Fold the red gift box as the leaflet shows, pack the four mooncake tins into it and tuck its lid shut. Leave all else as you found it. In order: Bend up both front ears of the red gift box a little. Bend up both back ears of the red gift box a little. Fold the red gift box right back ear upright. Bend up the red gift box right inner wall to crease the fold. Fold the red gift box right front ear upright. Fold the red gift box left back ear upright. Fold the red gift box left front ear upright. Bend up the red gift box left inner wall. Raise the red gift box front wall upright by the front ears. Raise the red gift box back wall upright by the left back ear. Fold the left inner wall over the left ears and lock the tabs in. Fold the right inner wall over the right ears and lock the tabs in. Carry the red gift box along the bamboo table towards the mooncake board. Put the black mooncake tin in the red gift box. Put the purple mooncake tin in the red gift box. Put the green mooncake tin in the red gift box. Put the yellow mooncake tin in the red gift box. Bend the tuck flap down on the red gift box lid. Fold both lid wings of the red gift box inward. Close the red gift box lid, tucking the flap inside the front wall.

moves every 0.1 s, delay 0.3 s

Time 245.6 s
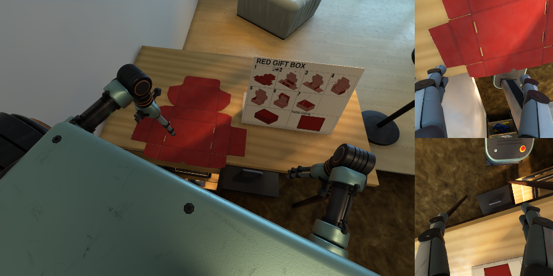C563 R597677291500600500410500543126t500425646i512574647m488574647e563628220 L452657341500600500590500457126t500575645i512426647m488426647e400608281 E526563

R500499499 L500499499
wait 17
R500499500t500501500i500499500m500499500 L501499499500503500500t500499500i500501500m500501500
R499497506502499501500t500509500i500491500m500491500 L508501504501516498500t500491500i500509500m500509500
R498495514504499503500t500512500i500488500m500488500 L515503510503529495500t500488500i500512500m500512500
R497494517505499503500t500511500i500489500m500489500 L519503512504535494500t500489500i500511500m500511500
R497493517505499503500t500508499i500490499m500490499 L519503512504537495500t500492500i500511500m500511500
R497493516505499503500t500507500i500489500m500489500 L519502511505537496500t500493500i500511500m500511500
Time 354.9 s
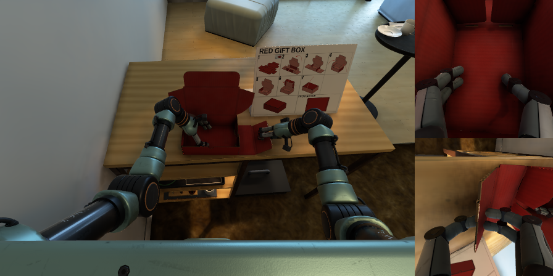C557 R561672359448581527414451484005t500486630i512510632m488506631e584622264 L501674361557582506499507400068t500541645i512456647m488454646e458615280 E500557

R496495500500500497500
R494494500500501495500t500504498m500498500
R491492500500502495500i500493497
R489490500500502494500m500498499
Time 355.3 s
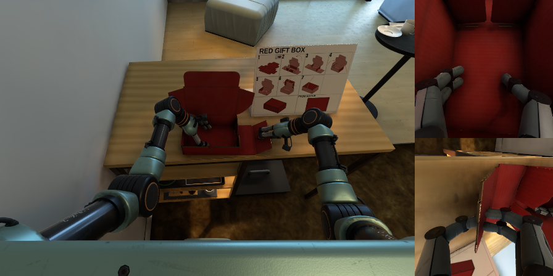C557 R560672359449581527414451485002t500488629i512510631m488505628e584622264 L501674361557582506499507400068t500541645i512456647m488454646e458616279 E500557

R487487500500502494500t500504499m500497499
R485485500500502495500
R484483500500501495500i500496498m500497498
R483481501499501496500t500505498m500496497
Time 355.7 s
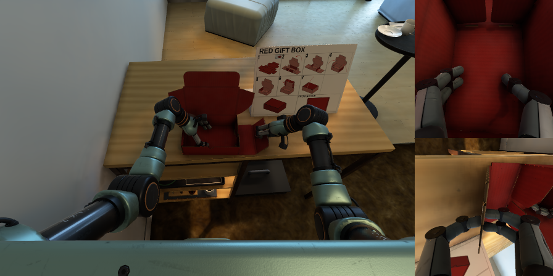C557 R557668359456585528410458487000t500489628i512507630m488504629e579624263 L501674361557582506499507400068t500541645i512456647m488454646e458616279 E500557

R480480501499501497500
R477481501500501496500
R474483501i500497498m500493495
R473487501500500499500
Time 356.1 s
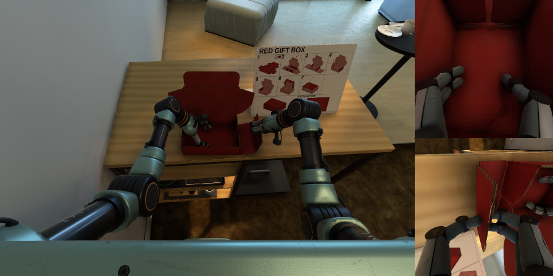C557 R551661359463588529407465489001t500488629i512507631m488506630e572625264 L501674361556582506499507400068t500541645i512456647m488454646e458616279 E500557

R473491501
R473495500
R479498500t500505500m500490493
hold
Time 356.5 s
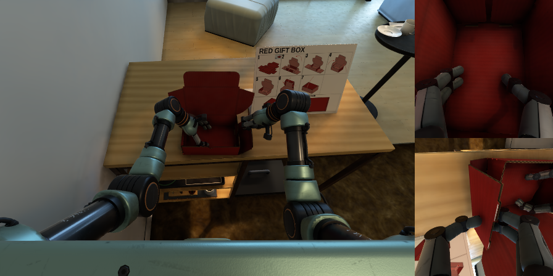C557 R542654359468590530405469490003t500488628i512508631m488509632e561625266 L501674361556582506499507400068t500541645i512456647m488454646e458616280 E500557

R502504500
R514506500
R522509500t500504501m500489492
R525511500499500503500i500495498m500488492
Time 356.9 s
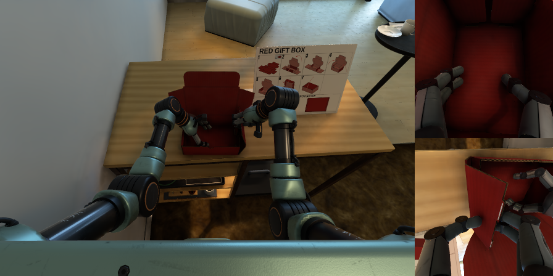C557 R535651359468590530405470490004t500488628i512508632m488510632e554624267 L501674361557582506499507400068t500540645i512456647m488454646e458615280 E500557

R525513500500499505500
R522513500500498505500
R515511500500499504500
hold
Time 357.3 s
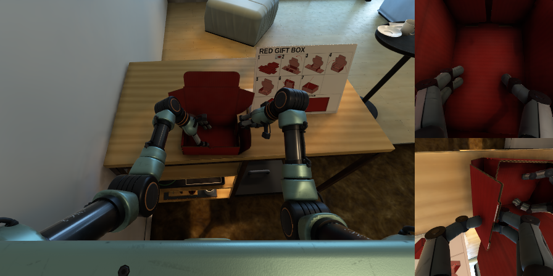C557 R543653359467590529406468490002t500488629i512508631m488508631e563625267 L501674361557582506499507400068t500540645i512456647m488454646e458615280 E500557

R500502500
hold
hold
Rt500502499i500499499m500497497
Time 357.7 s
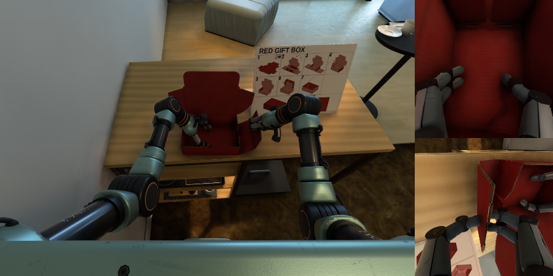C557 R550657359462588529408464489000t500488630i512506631m488505629e571625265 L500674361556582506499507400068t500541645i512456647m488454646e458616280 E500557

Rt500500499i500499500m500499500
Rt500498500i500502500m500502500
Rt500497500i500503500m500503500
Rt500496500i500505500m500504500
Rt500492500i500511500m500510500
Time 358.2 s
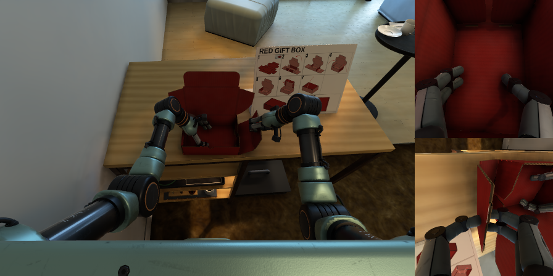C557 R550657359462588529408464489001t500487629i512506631m488505630e572625265 L501674361557582506499507400068t500541645i512456647m488454646e458616279 E500557

Rt500489501i500514500m500514501
hold
Rt500497500m500508501
hold
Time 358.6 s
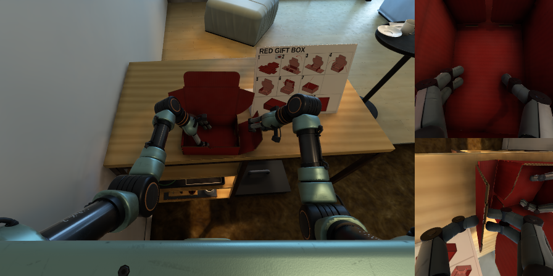C557 R550657359462588529408463489014t500481630i512513631m488512629e572625265 L501674361557582506499507400068t500541645i512456647m488454646e458616279 E500557

hold
hold
R503492501500499501500
R509478501500499502500
R516473500
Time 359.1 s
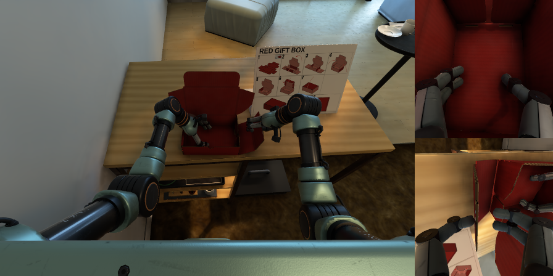C557 R550657359462588529408463489029t500476630i512522631m488522631e572625265 L501674361557582506499507400068t500541645i512456647m488454646e458616279 E500557

R522477500500500501500
R528486500
R533494500
R534509500498500497500
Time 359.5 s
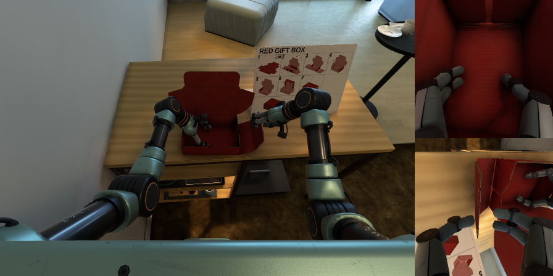C557 R554650359460587529408462488029t500476630i512523631m488522631e577623267 L501674361557582506499507400068t500541645i512456647m488454646e458616279 E500557

R531529498495502492500
R520531498495503491500
R508517498
hold
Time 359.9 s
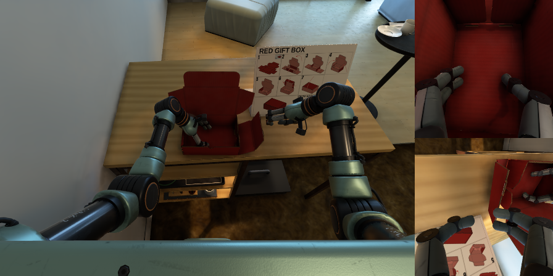C557 R568648359461588528408463488029t500476630i512523631m488522631e589619267 L501674361557582506499507400068t500541645i512456647m488454646e458616280 E500557

R499500500
hold
hold
hold
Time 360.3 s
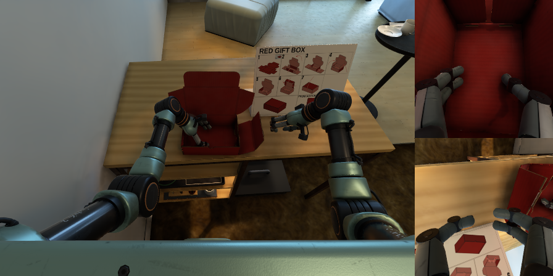C557 R573656358469592525405470492029t500476630i512523631m488522631e589620266 L501674361557582506499507400068t500541645i512456647m488454646e458616279 E500557

Rt500498508i500490504m500490504
Rm500486499
Ri500490504m500482490
Rt500499503i500490503m500482489
Ri500491503m500484488
Rt500499501i500494503m500486486
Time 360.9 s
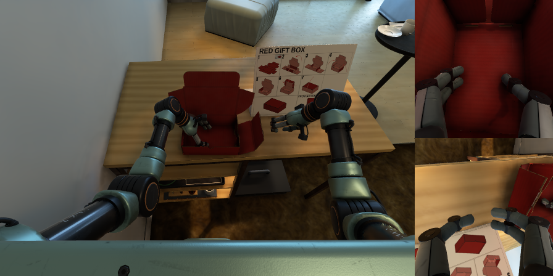C557 R573656358469592525405470492024t500475636i512517634m488515633e589620266 L501674361557582506499507400068t500541645i512456647m488454646e458616279 E500557

Rt500499501i500499505m500487486
Ri500503505m500489485
Rt500498501i500505505m500490487
Rt500498502i500506505m500491489
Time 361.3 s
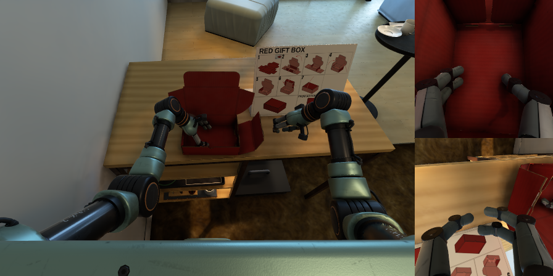C557 R573656358469592525405470492011t500474639i512507638m488495618e589620266 L501674361557582506499507400068t500541645i512456647m488454646e458616279 E500557

Rm500493492
hold
R499501500t500499501
R493505499500500501500
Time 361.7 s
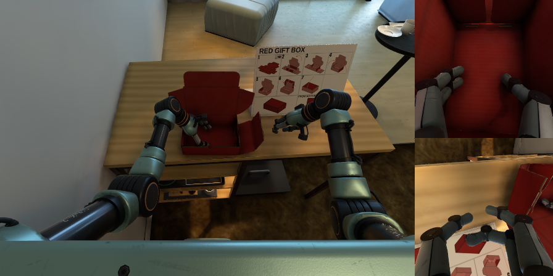C557 R573656358469592525405470492008t500472640i512512644m488483602e589620266 L501674361557582506499507400068t500541645i512456647m488454646e458616279 E500557

R485509498500499504500
R481511499500498509500
R481511501500497513500
R481508501500496515500
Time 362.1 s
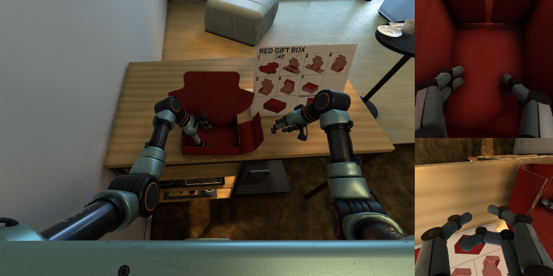C557 R572657358468592525405469492009t500470642i512515647m488479598e588620266 L501674361557582506499507400068t500541645i512456647m488454646e458616279 E500557

R479503501500496516500
R479495502500496517500
R480489502501495517500
R479486501501495517500
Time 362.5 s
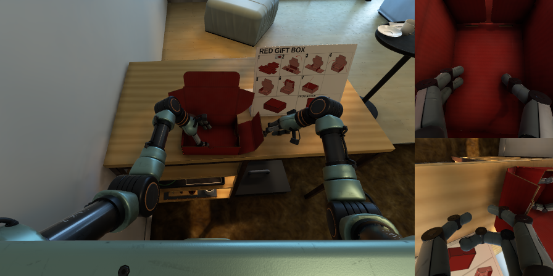C557 R563662357451584523413453488009t500470642i512515647m488479598e587621265 L501674361557582506499507400068t500541645i512456647m488454646e458616279 E500557

R476487501500495517500
R472490502500496517500
R470493502500496515500i500501501
R471496501500497512500i500502501
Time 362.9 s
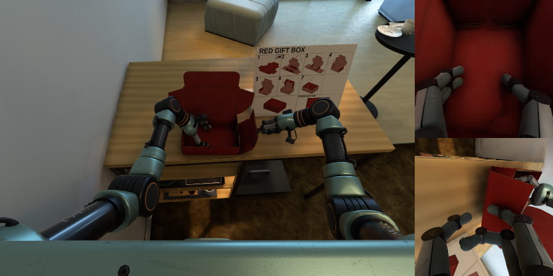C557 R554657358430569519429432482009t500470642i512514647m488478598e587620268 L501674361557582506499507400068t500541645i512456647m488454646e458616279 E500557

R473498500500498508500i500503501
R477501498501498500500i500504501
R481504497503497494500i500505501
R486507497503497490500t500503497
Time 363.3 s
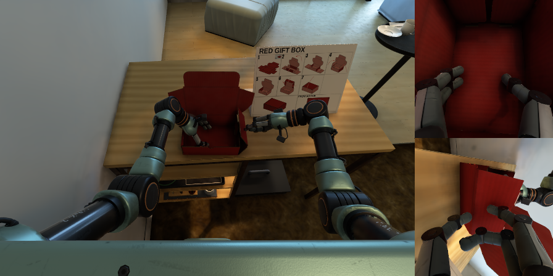C557 R541654358415551514447418478009t500470642i512514647m488478598e582620271 L501674361557582506499507400068t500541645i512456647m488454646e458616279 E500557

R491509499502498487500i500501500
R494510501502498485500i500496499
R495511501502497485500i500491498
R496512501502497487500i500486496
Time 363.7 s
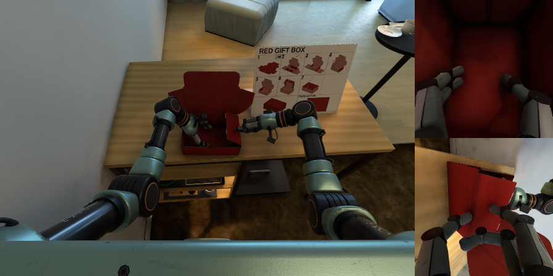C557 R533655357418556513443422474011t500471641i512518648m488478598e576622270 L501674361557582506499507400068t500541645i512456647m488454646e458616279 E500557

R497512500502496490500i500482494
R499513500500495497500t500501500i500479493
R500514499499495502500
R500511500499497503500
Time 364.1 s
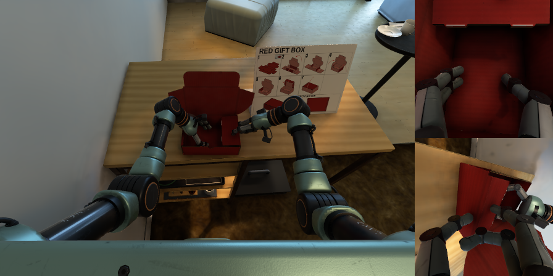C557 R532660357431571512429437469009t500473638i512518648m488478598e570622271 L501674361557582506499507400068t500540645i512456647m488454646e458616280 E500557

R499507500
R499507500i500509502
Ri500513502
R499505500i500515502
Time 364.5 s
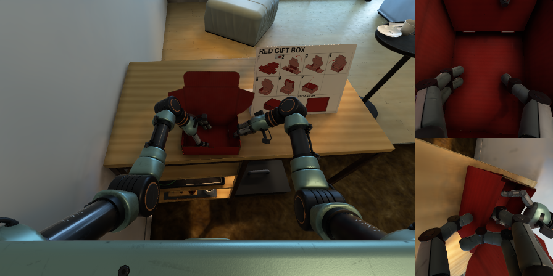C557 R532663357431572508431437465005t500472638i512510646m488478598e569621273 L501674361557582506499507400068t500540645i512456647m488454646e458615280 E500557

Ri500509500
Ri500498499
Ri500491498
hold
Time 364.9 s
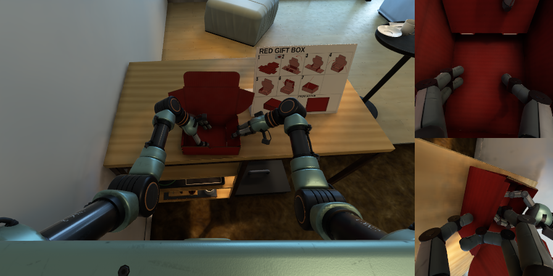C557 R532664357431572508431437465011t500473638i512523648m488478598e569621273 L501674361557582506499507400068t500541645i512456647m488454646e458615280 E500557

hold
hold
Ri500483498
Ri500481496
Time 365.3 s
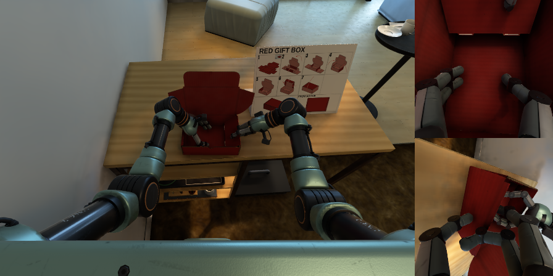C557 R532664357431572508431437465012t500472638i512524648m488478598e569621273 L501674361557582506499507400068t500541645i512456647m488454646e458616280 E500557

Ri500483496
Ri501490497
Ri501494498
Ri501495498
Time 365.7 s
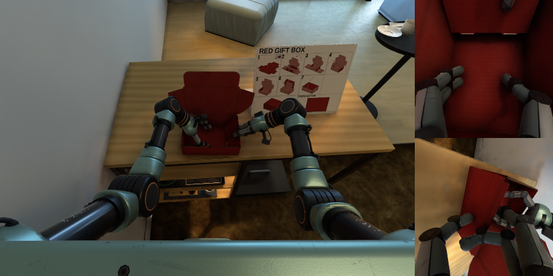C557 R532664357431572508431437465008t500472638i512517648m488478598e569621273 L501674361557582506499507400068t500541645i512456647m488454646e458616280 E500557

Ri502495498
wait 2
R497502500500500493500
R496503501500501486500
R495504501500502484500
R495504501499502483500m500501502
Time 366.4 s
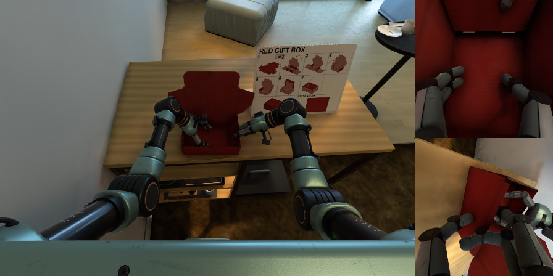C557 R532664357431572508431437465007t500472638i512515647m488478598e569621273 L501674361557582506499507400068t500541645i512456647m488454646e458616280 E500557

R496505501499501485500m500502507
R495506502499501486500m500504511
R495506501499501489500m500507516
R496505501499500492500m500509517
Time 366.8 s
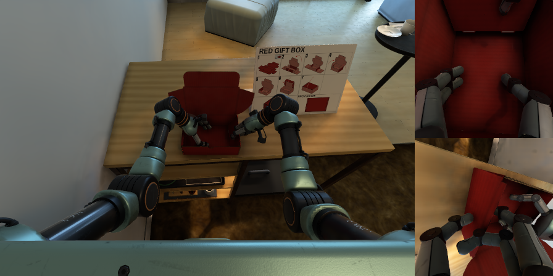C557 R531665357449585510417454467005t500473638i512514647m488477593e561622273 L501674361556582506499507400068t500540645i512456647m488454646e458616280 E500557

Rm500509517
R495505501
hold
hold
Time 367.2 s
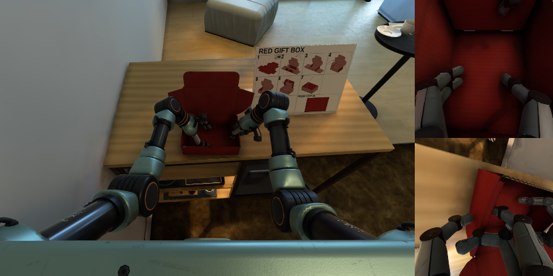C557 R531666358463592511411468468004t500473638i512514647m488475594e555622273 L500674361556582506499507400068t500540645i512456647m488454646e458615280 E500557

Ri500493498m500503501
Ri500490498m500504501
Ri500489498m500505502
Ri500485492m500505507
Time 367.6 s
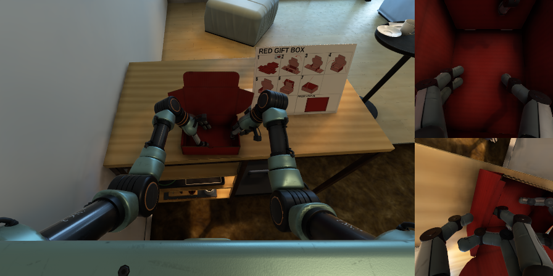C557 R531666358464593511410469468004t500473638i512513647m488477597e554622273 L500674361556582506499507400068t500540645i512456647m488454646e458615280 E500557

Ri500480489m500506513
Ri500481489m500508516
Rm500508517
Rm500509517
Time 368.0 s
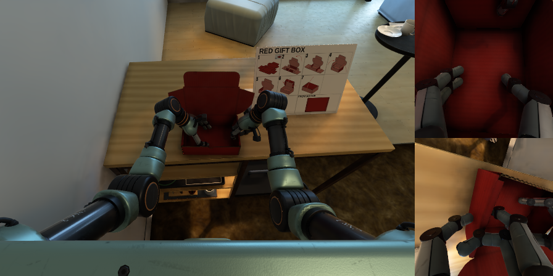C557 R531666357464593510411469468001t500473638i512506646m488478591e554622273 L501674361557582506499507400068t500540645i512456647m488454646e458615280 E500557

Rm500509517
Rm500509517
hold
hold
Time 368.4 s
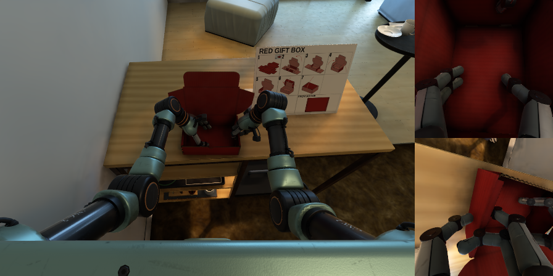C557 R531666358464593511411469468000t500473638i512503644m488477594e554622273 L501674361556582506499507400068t500540645i512456647m488454646e458616280 E500557

hold
R497507500499500497500
R496510500
R497513500
R498517500499499501500m500502503
R498520500498499502500m500503506
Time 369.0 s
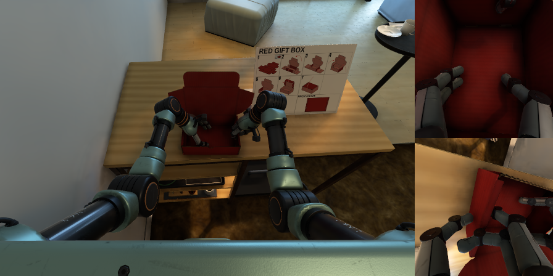C557 R531666358465593511410470469000t500473638i512503644m488476595e554622273 L500674361556582506499507400068t500540645i512456647m488454646e458616280 E500557

R499523500498499502500m500504510
R501523500m500505515
R502524500496499501500m500508517
Li500501500m500503500
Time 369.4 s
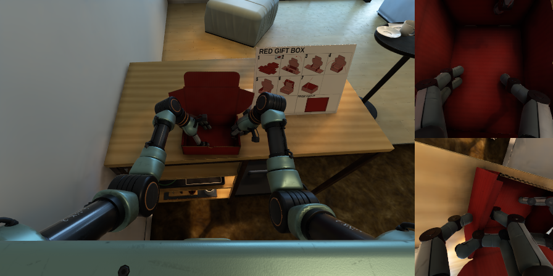C557 R530667359463592513411469468000t500472639i512499642m488477589e554622274 L501674362557582506500507400067t500538645i512456647m488452646e459616281 E500557

Lt500506501
hold
hold
hold
